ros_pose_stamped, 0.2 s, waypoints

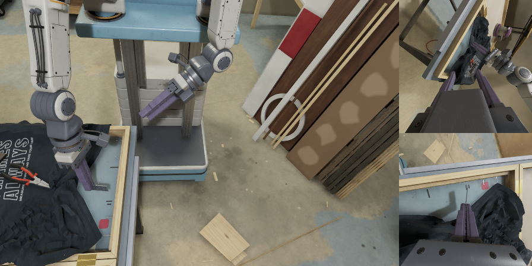R 821 -186 55, 24 12 -96, 95 -25 20, 0. L 667 -35 160, 36 -76 -55, 56 -29 77, 50. Camera 1173 7 702, -63 13 -77, 9 99 10
right_pose: {position: {x: 0.8210, y: -0.1864, z: 0.0548}, orientation: {x: 0.780, y: 0.611, z: 0.131, w: 0.026}}
right_gripper: {position: 0.0001}
left_pose: {position: {x: 0.6668, y: -0.0348, z: 0.1597}, orientation: {x: 0.804, y: 0.356, z: 0.013, w: 0.476}}
left_gripper: {position: 0.0500}

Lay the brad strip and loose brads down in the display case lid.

right_pose: {position: {x: 0.8270, y: -0.1866, z: 0.0484}, orientation: {x: 0.732, y: 0.674, z: 0.084, w: 0.053}}
right_gripper: {position: 0.0000}
